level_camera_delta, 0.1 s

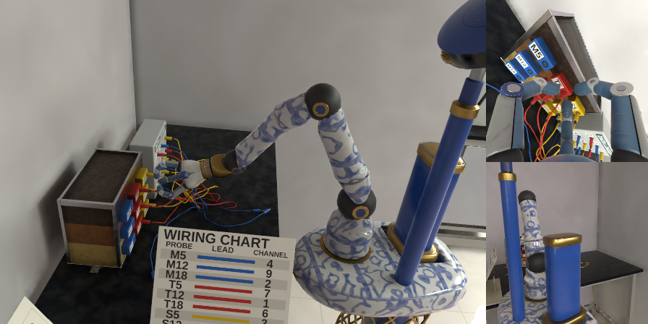R -210 736 1104, -93 35 -1, -19 -47 86, 26, tips 0 -21 133, 18 10 132, -18 10 133. Base. Camera 990, 4 50 86, 100 -7 0

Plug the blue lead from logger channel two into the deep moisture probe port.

R517521487501481492499t500499500i500500500m500500500 B500500500
